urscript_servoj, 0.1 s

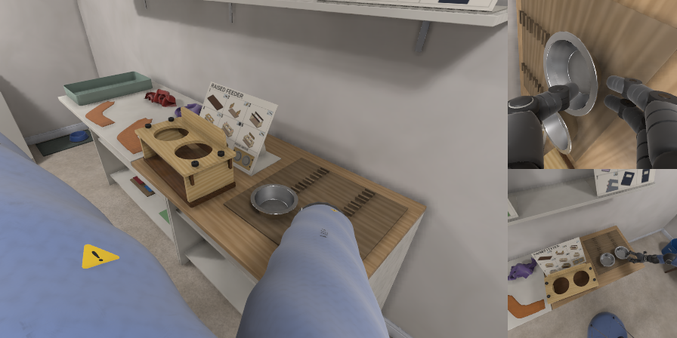R joints 91 96 -124 115 -18 -12 -97, 610 -617 72, 62 15 -77, -75 -17 -64, 38, tips 0 -31 177, 15 29 178, -15 29 178. Torso joints 785. Base. Camera 55 -794 685, 68 48 -56, 57 -82 0
servoj([1.5814, 1.6763, -2.1655, 2.0132, -0.3169, -0.2091, -1.6919])
rq_move(192)
set_thumb([0.000, -0.031, 0.177])
set_index([0.015, 0.029, 0.178])
set_middle([-0.015, 0.029, 0.178])
set_torso([0.785])
set_base([0.000, 0.000, 0.0000])

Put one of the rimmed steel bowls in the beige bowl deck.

servoj([1.5668, 1.6408, -2.1766, 1.9927, -0.2924, -0.2220, -1.6871])
set_base([0.000, 0.000, 0.0001])
